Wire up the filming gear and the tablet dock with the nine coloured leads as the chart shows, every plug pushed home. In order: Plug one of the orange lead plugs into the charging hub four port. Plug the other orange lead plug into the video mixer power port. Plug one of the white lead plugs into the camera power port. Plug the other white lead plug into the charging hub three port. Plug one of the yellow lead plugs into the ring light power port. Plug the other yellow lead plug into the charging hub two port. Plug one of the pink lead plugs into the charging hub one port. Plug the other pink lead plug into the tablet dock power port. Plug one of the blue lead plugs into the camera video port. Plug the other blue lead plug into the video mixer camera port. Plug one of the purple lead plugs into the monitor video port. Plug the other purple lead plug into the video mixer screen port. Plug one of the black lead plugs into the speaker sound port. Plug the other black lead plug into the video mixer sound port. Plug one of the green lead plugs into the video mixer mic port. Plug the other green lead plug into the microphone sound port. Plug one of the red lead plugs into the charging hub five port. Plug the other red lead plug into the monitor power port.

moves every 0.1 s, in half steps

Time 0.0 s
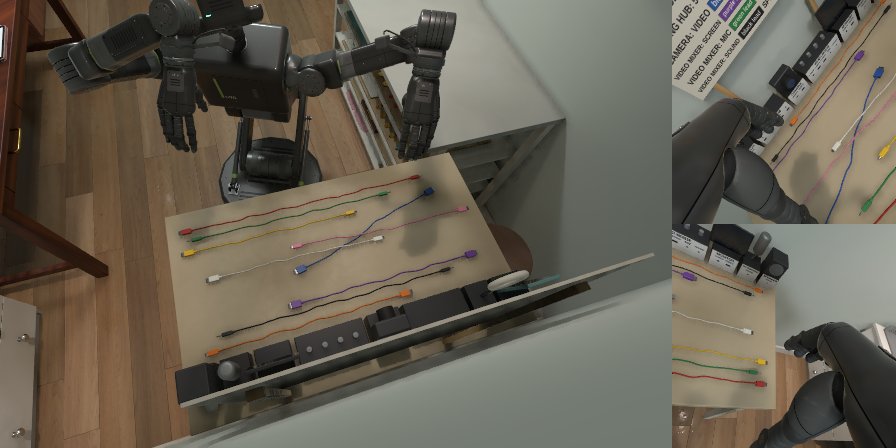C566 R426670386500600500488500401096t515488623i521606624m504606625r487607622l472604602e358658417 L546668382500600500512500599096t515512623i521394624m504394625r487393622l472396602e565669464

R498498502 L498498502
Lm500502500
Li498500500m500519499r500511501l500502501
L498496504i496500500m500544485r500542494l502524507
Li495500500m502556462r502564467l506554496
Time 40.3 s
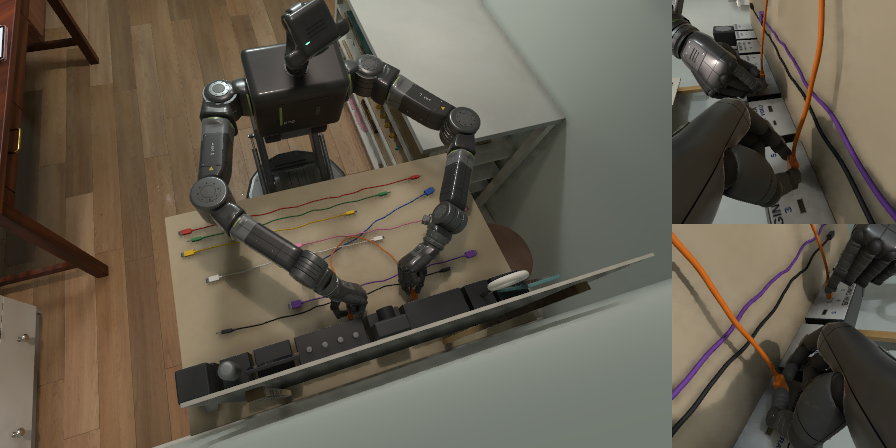C566 R518744291509580440594512530002t519534606i519558608m506545562r489544556l478542551e430703356 L562742309512564424598504519003t516465624i516440625m506455563r490457556l478458551e600707422

Rt500514493i502488493 Lt502480492i503520492
Rt500515492i502486492 Lt502477491i504523490
Lt502475490i505525489
Lt502474489i504527488
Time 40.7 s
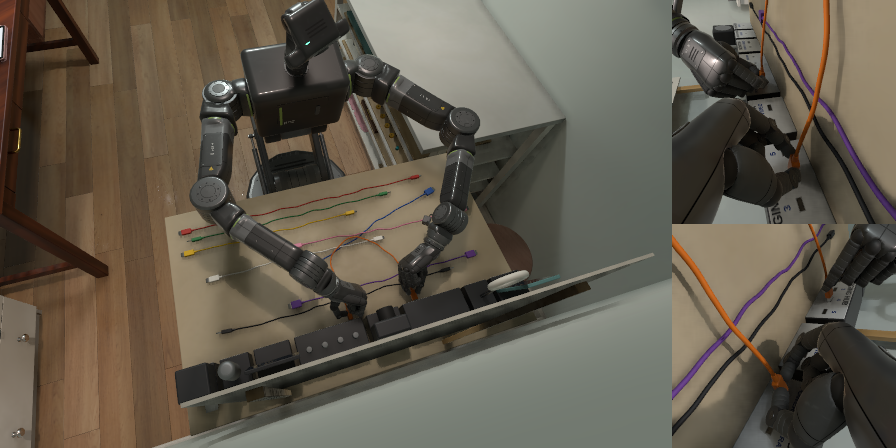C566 R518744291509580440595512530002t519534606i521557608m506545562r489544556l478542551e430703356 L562742308512564424598504519002t516465624i518440625m506455563r490457556l478458551e600707422

L500498496500502498500t503473488i501528486
L502498492498502496500i504527487
L504500490498502496500
L504500490498500496500
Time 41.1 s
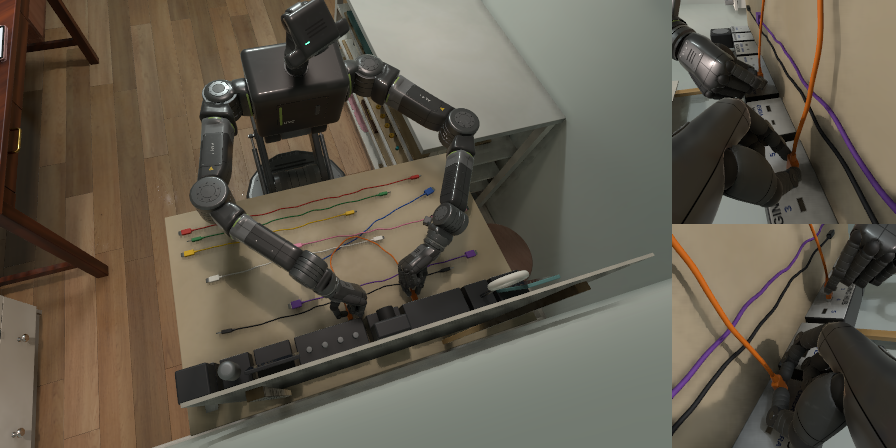C566 R518744291509580440595512530002t519534606i521557608m506545562r489544556l478542551e430703356 L562743308511563423599502517002t517464624i516440625m506455563r490457556l478458551e600708421

hold
R500500498500500502500 L504500490496496498500
L506502490496500498500
L510500490496504498500
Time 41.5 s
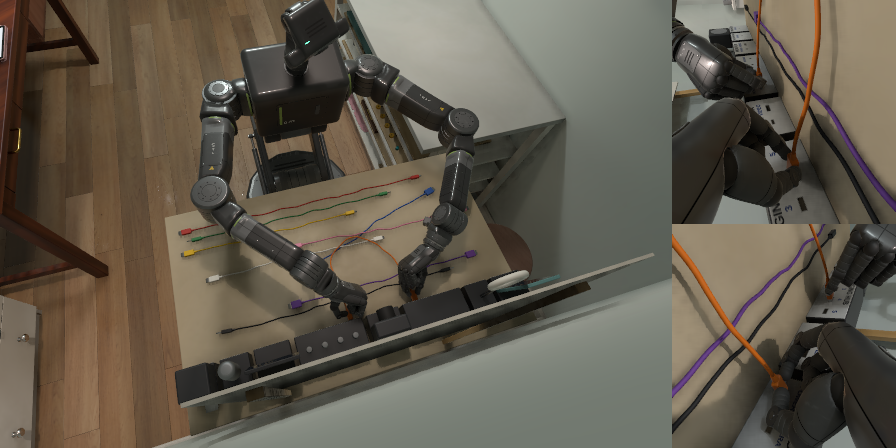C566 R518744291508580440594513530002t519534606i521557608m506545562r489544556l478542551e431703356 L562742308512562423599501517001t518464623i516440625m506455563r490457556l478458551e600708421

L510500490498506500500t500474489
L508498492500504500500
L506498490504500500500
L504496490506496500500
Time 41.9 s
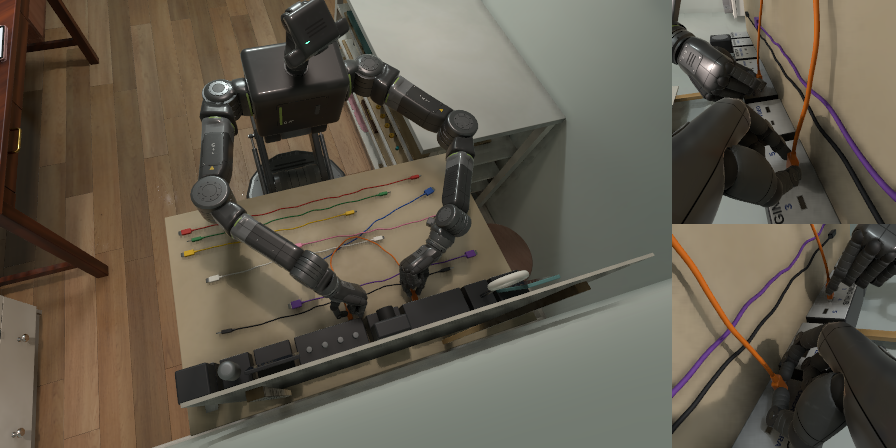C566 R518744291508580440594513530002t519534606i521557608m506545562r489544556l478542551e431703356 L563742307509564423599502513001t518463623i515439625m506455563r490457556l478458551e599709421

L502498490502490500500
L502500490498488500500
L504500490496494500500t499475489i505529487
L508500490494500498500
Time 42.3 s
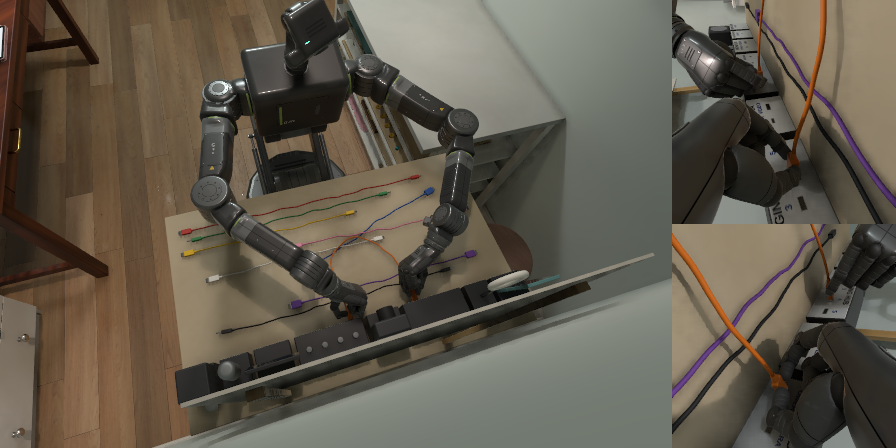C566 R518744291508580440594513530002t519534606i521557608m506545562r489544556l478542551e431703356 L562742307512564424598502518001t518464623i516439625m506455563r490457556l478458551e599707421

L508500490496502498500
hold
hold
hold
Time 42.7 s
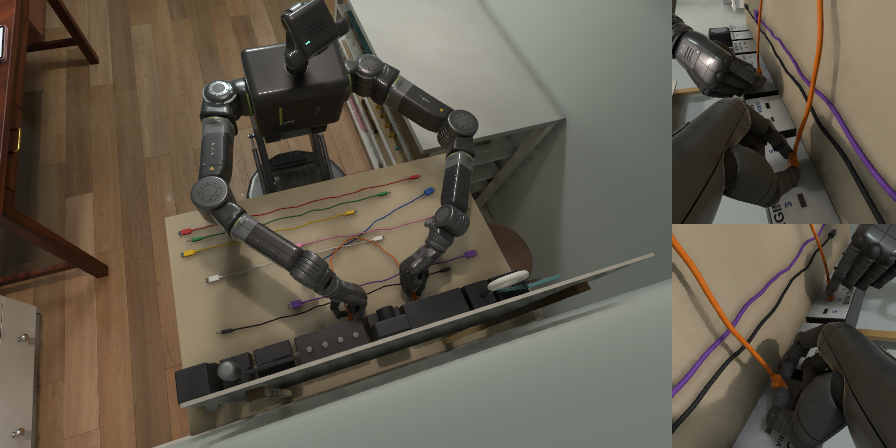C566 R518744291508580440594513530002t519534606i521557608m506545562r489544556l478542551e431703356 L563742307512563423599502516001t516464623i517439625m506455563r490457556l478458551e599708420

Rt502517490i501484489m500500501
R498500496498500498500t502519489i501482488
R498500492496498496500t503520488
R496500490496498496500
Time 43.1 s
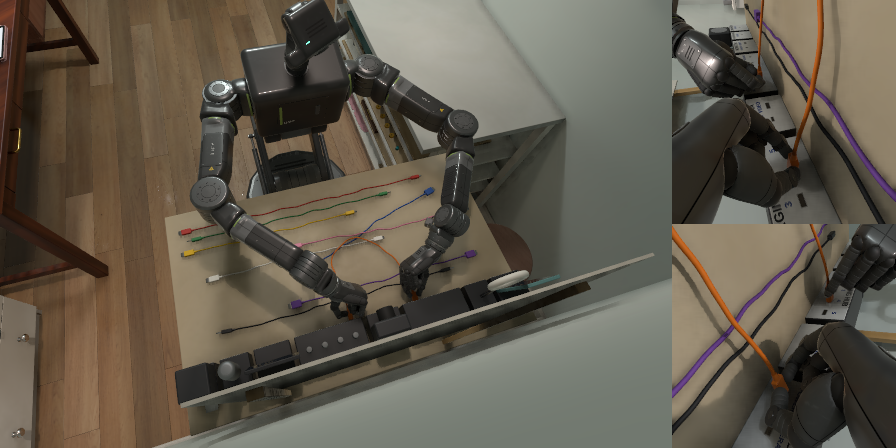C566 R519744291510579439594512531002t520534606i519557608m506545563r489544556l478542551e430703356 L563742307512563423599502516001t516464623i517439626m506455563r490457556l478458551e599708420

R496500490496500496500t501521487
hold
R496500490
hold
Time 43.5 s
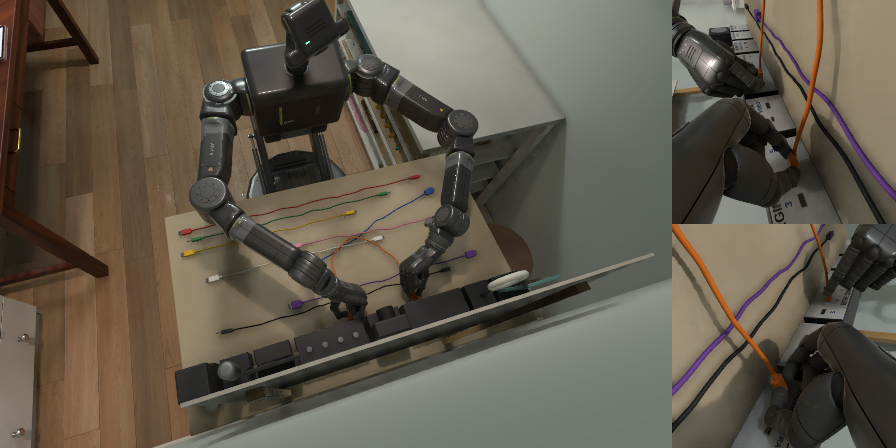C566 R519744291511578438594511531002t521534606i519557608m506545563r489544556l478542551e430704356 L563742307512563423599502517001t516464623i517439626m506455563r490457556l478458551e599708420

hold
hold
R496498488500500500500
R497498486502500500500 Li504530486
R497498486504500500500
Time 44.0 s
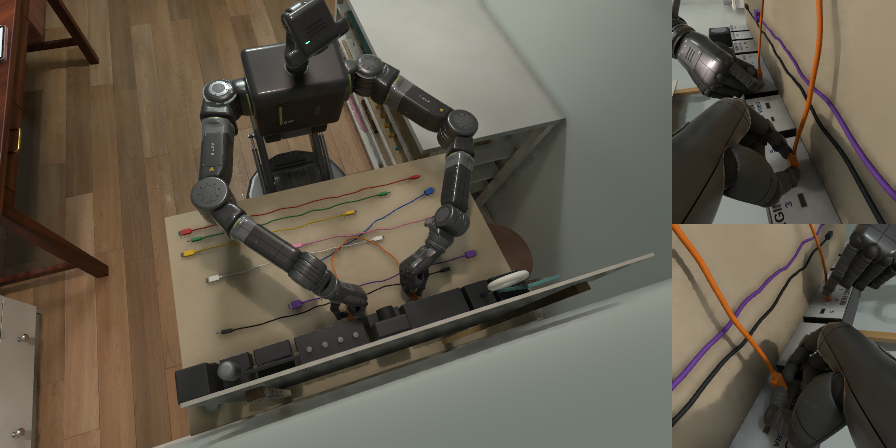C566 R519744290511579440594511532002t521534606i519557608m506545563r489544556l478542551e431704356 L563742307512563423599502516001t516464623i516439625m506455563r490457556l478458551e599708420

R494500488
R494500488500498500500
R494500488494494498500
R495500486496492498500
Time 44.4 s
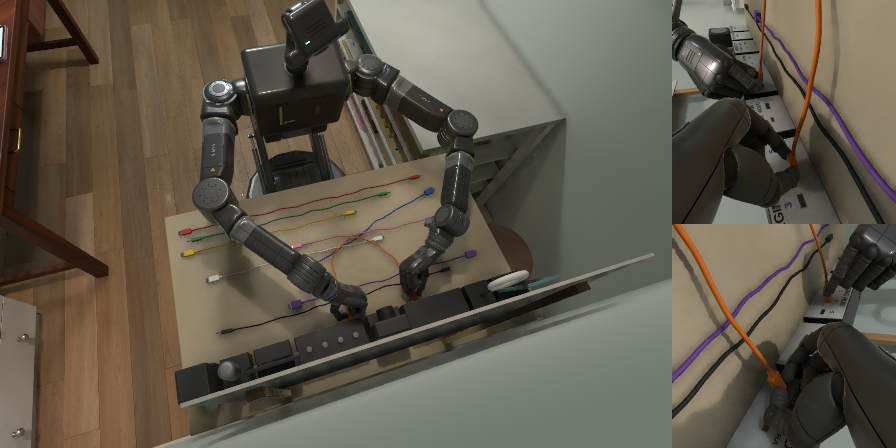C566 R519744290514578439593511535002t522534606i518558608m506545563r489544556l478542551e431705356 L563742307512563423599502516001t516464623i515439625m506455563r490457556l478458551e599708420

R493500486502492500500
R495498486506496502500
R495498486508504502500t498520487
R497498486506510502500
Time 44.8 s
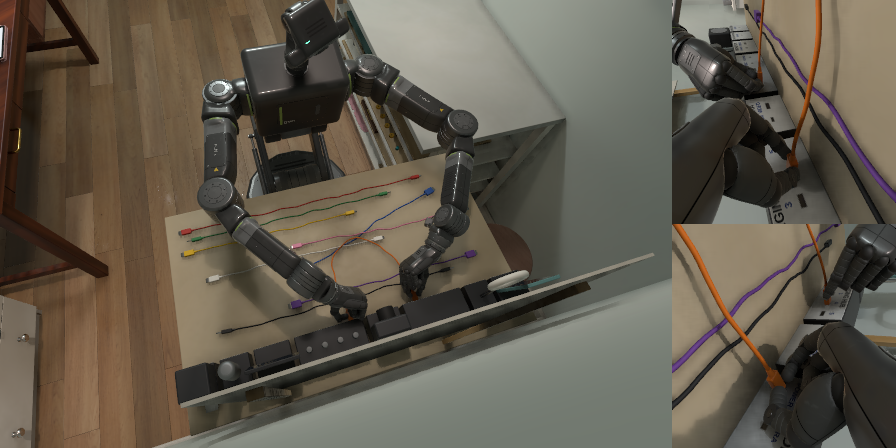C566 R519744289513582444592510537002t522534606i519558608m506545563r489544556l478542551e434705356 L563742307512563423599501516001t516464623i515439625m506455563r490457556l478458551e599708420

R497500486504516502500
R496502488498516500500
R496504490492514500500
R496504490490508498500 Lt500476490
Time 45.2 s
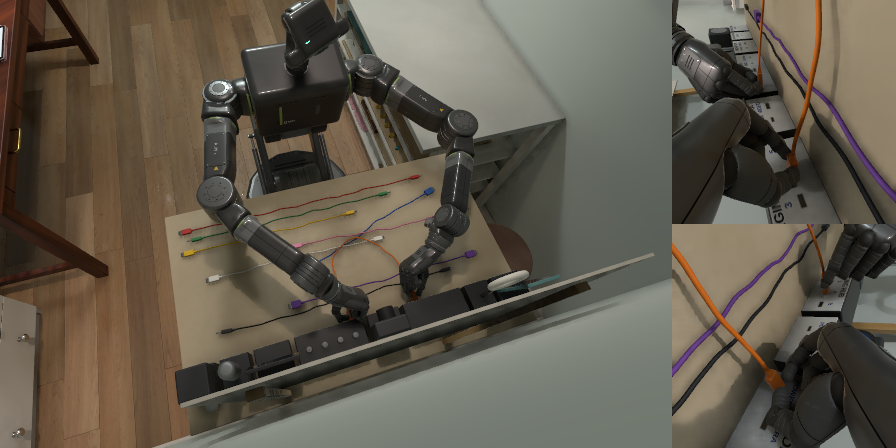C566 R519744288508580441595511528002t519535607i519557608m506545563r489544556l478542551e434704356 L563742307512563423599502516001t516464623i515439625m506455563r490457556l478458551e599708420

R496504488490502498500
R494504488494496498500
R495502486500492500500
R495502486504494502500
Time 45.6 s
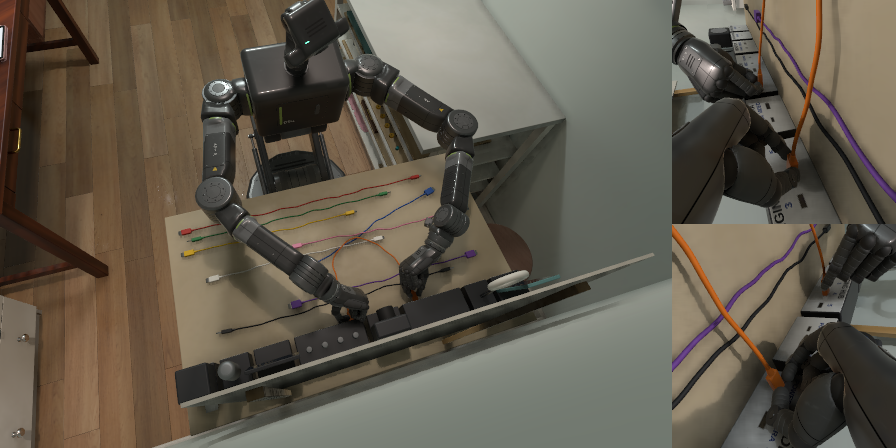C566 R519744288511579440594511531002t519535606i518558608m506545563r489544556l478542551e433705356 L563742307512563423599501516001t516464624i516440625m506455563r490457556l478458551e599708420

hold
hold
R494504490500500500500t500515491i503486491 L502500496t500481493i504523490
R494502492t500505498i501495498 Lt500493498i502508498
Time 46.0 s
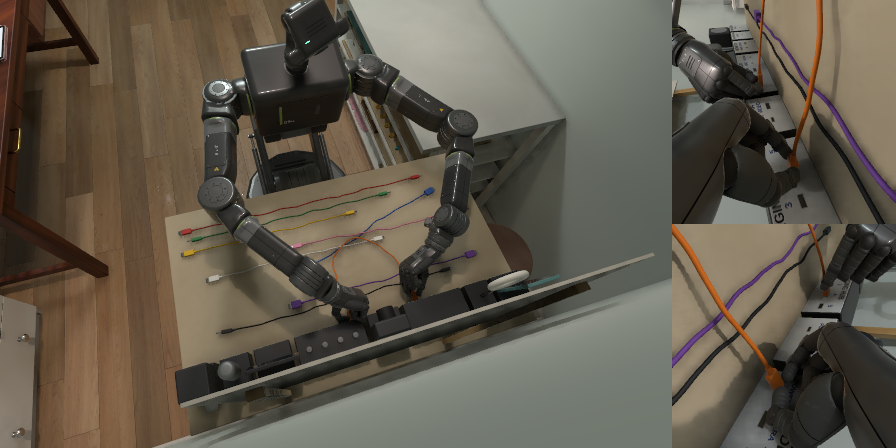C566 R519744288511580441594511532002t520535606i518558608m506545563r489544556l478542551e435705357 L563742307512562423599502517002t516464624i519439626m506455563r490457556l478458551e599708420

R496502496t500499500i500501500 L500500500t500501500i499500500
R496500500t500498500 L498500504t499501500i495499500
R496498506t500497500i500502500 L498498504t499502500i497498500
R496496510t500497500i499503500 L496496508t500502500
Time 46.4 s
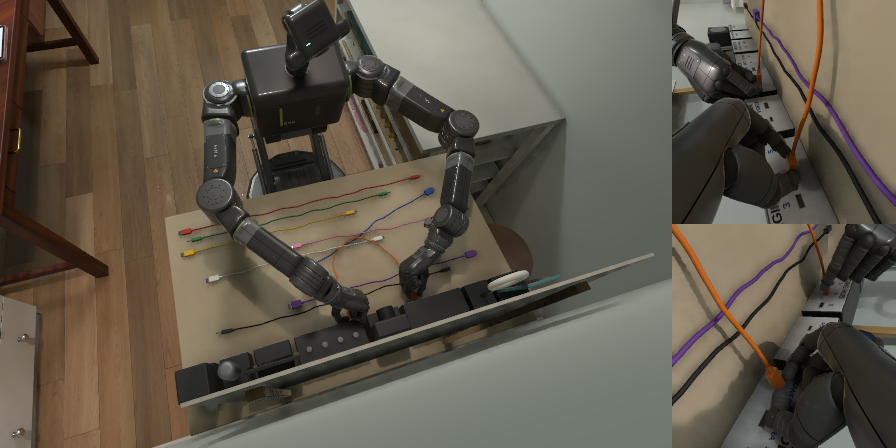C566 R519744288510580441594511532004t519533606i518559608m506545563r489544555l478542551e434704356 L563743307512562423599501517005t516466624i515436626m506455563r490457556l478458551e600708421

R495494514i499503500 L493494514500502500500i500499499
R495492516 L493492516
R495486516i500501500 L493486514500500500500t500501500i500500499m500500501r500501501l500500501
R493482516t499500500i500501500m500499505r500498504l501498503 L493480514t500502500m500501505r500502504l501502503
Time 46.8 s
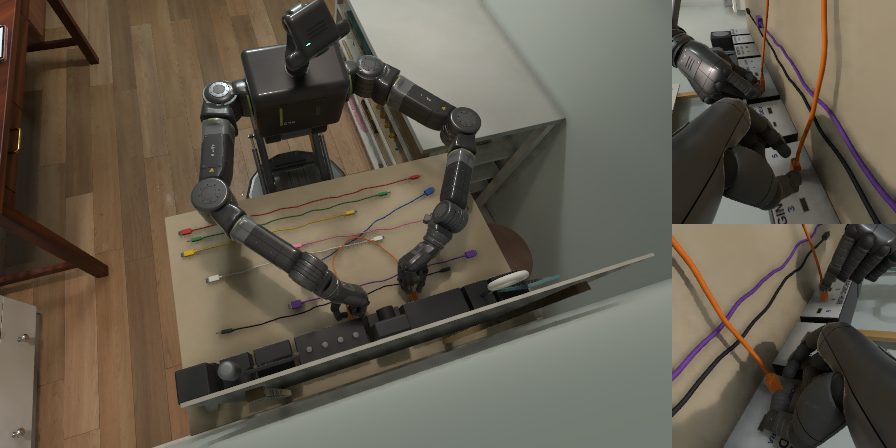C566 R519742291510580441594511532007t519532606i518562608m506545563r489544556l478542551e431704356 L562741309512562423599502516007t516468624i515436625m506455563r490457556l478458551e601707423

R489474520498502500500m500498507r501497506l501497504 L493472516500498500500m500501504r500501503l501503504
R481466525498506500500m500498507r500498507l500498504 L491468520500494500500m500501507r500502506l501502505
R469460535498510500500t499500501m500500506r500499505 L489464526500488500500i500500501r500500504l500501503
R456460542498516500500m500500504r500501503l500500502e440462506 L485466529500482500500t500501501r500500504l500500502e509446518
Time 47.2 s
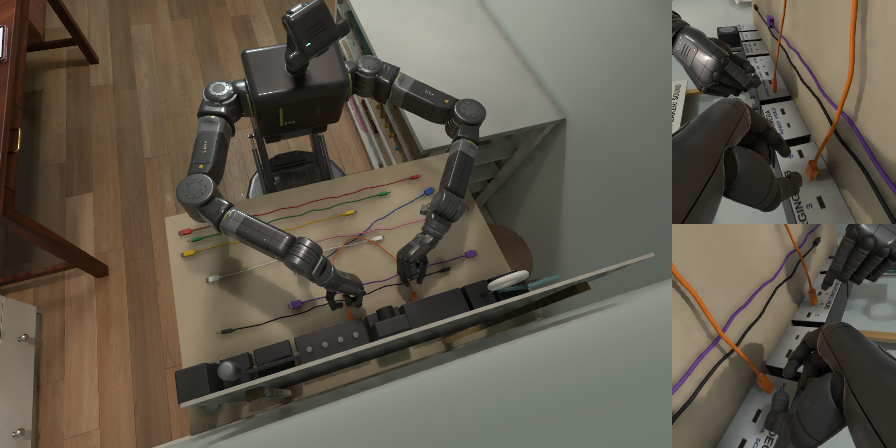C566 R514735296507579439596512526006t518532606i518563608m506543572r490541563l478540555e423699356 L561735314517563424597502523008t516469624i515436625m507457570r490459562l479461556e603702426

R444468540496524500500r500500502 L483472529502476500500m500499503r500500502l500500502e503436514
R439474530496528500500m500500502r500500502l501500502 L483478525502470500500m500500502r500500502e500448510
R437484514496532500500 L483486519502466502500m500500502r500500502l500500502e498478502
R438490504494536502500l500500502 L485488513500462502500m500500502r500500502
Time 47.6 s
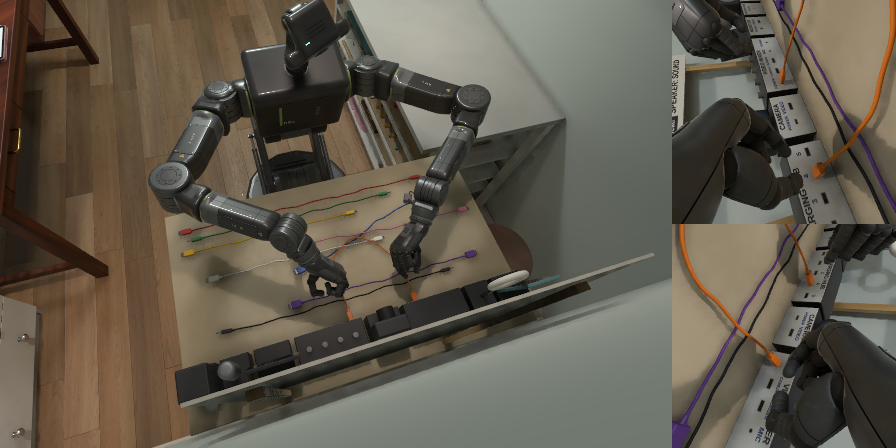C566 R501731301494576436599512505006t518532607i518563608m506543574r490541565l479540557e410692359 L558731319532563430590502543009t515470625i515436626m507457573r490459565l478461559e604692429

R442490502494534500500r500499501l500500502 L488486512500464502500
R448488504494528500500 L490486512500468502500r500501501l501500501
R460488506496520500500 L492486512500478500500
R476492507498514500500 L494490510500486500500
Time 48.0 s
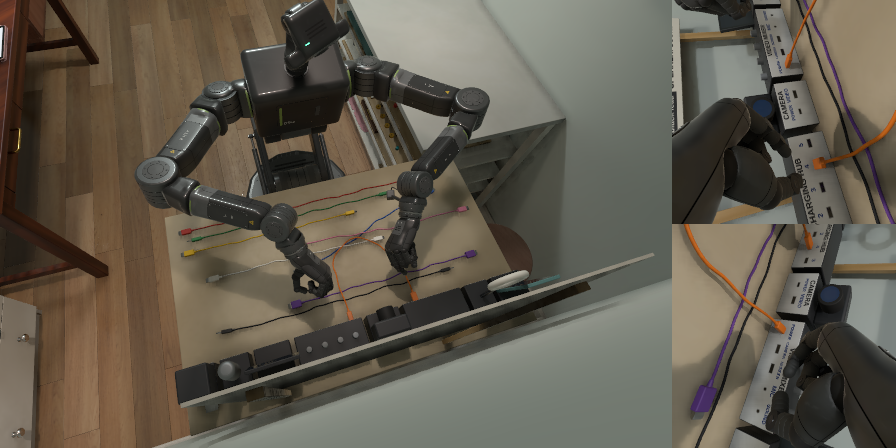C566 R491729302482574435598512486007t518532607i518563608m506543574r490540566l478540559e403689361 L557729321545564438580502560009t515470625i515436626m507456574r490460566l479461560e603692427

R488496506
L498498502500498500500
hold
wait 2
Lt499504501i499494501
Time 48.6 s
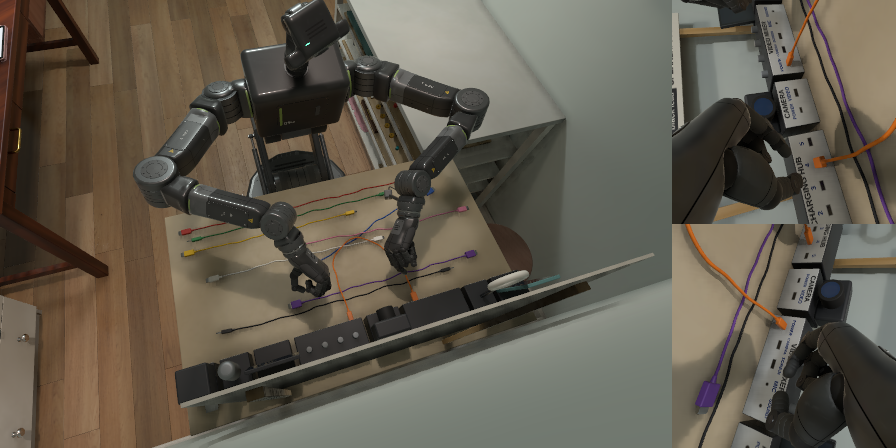C566 R490729302481574436598512485007t518532607i518563608m506543574r490540566l478540559e402689361 L556729321546564439579502562009t515470625i515436626m507456574r490460566l479461560e602692426

Lt499517502i499480502
Lt499531501i499468500
Lt500536498i500466497
Lt501527496i501477496
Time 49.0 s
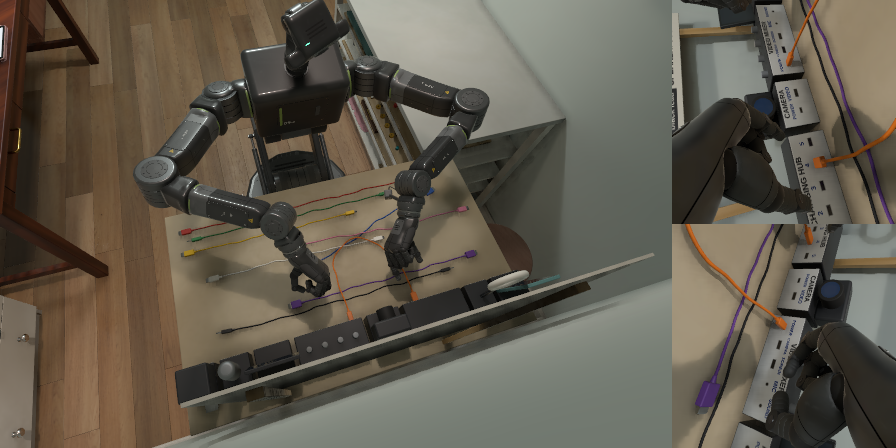C566 R490729302481574436598512485007t518532607i518563608m506543574r490540566l478540559e402689361 L556729321546564439579502562052t514498627i514406627m507456574r490460566l479461560e602692426

hold
hold
hold
hold
Rt500497504i499504506
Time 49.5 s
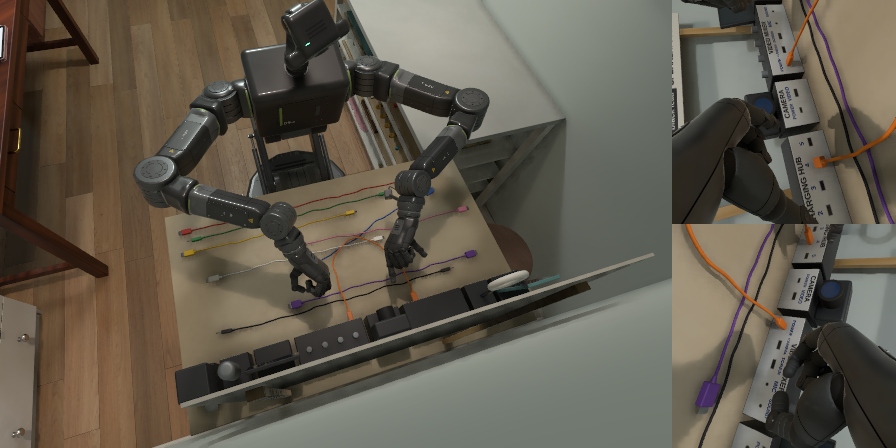C566 R490729302481574436598512485007t518532607i518563608m506543574r490540566l478540559e402689361 L556729321546564439579502562071t515512623i515395624m507456574r490460566l479461560e602692426

Rt500485513i497517515
Rt501471517i497533516
Rt500465513i499537509
Rt498472504
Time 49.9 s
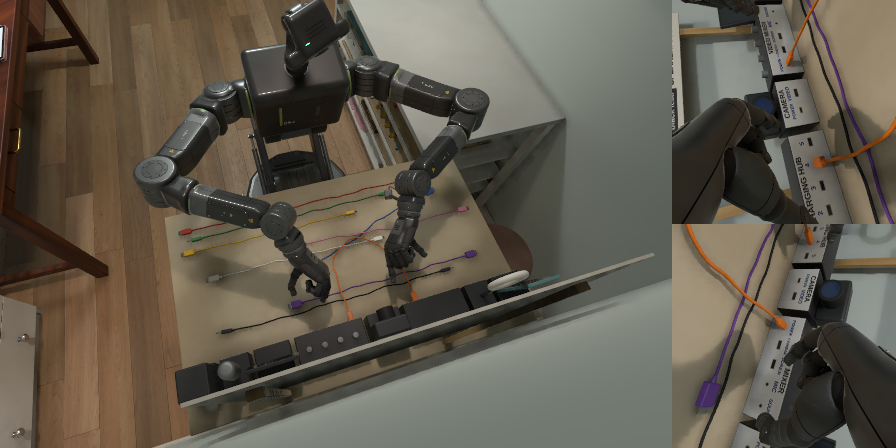C566 R490729302481574436598512485049t519505624i514595625m506544574r490540566l478540559e402689361 L556729321546564439579502562071t515512623i515395624m507456574r490460566l479461560e602692426

Rt497484499i501511498
Rt497492498
hold
hold
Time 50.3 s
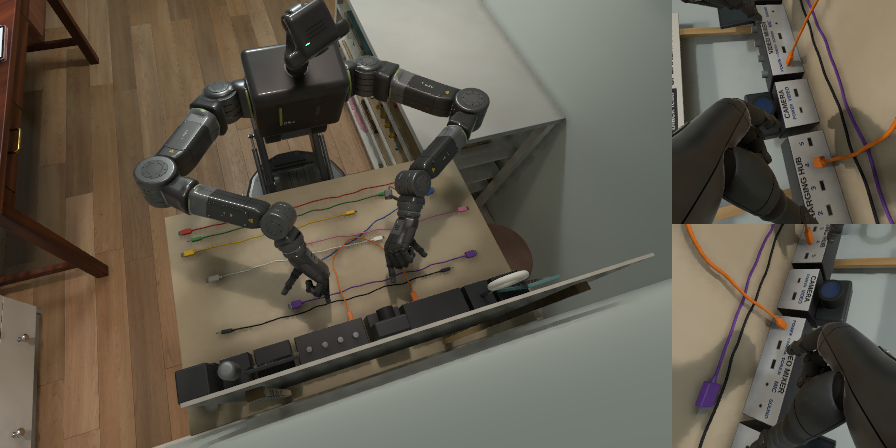C566 R490729302481574436598512485070t515488623i515602625m506544574r490540566l478540559e402689361 L556729321546564439579502562071t515512623i515395624m507456574r490460566l479461560e602692426

hold
R492498504500504500500t500502500i499499500 L498500506500496500500t500494501i500501500
R482500507498510502500t500507501i499493500 L494502510500490500500t500489501i500507501
R465502513496518502500t500512501i500489500 L489504518500482500500t500485501i500511502
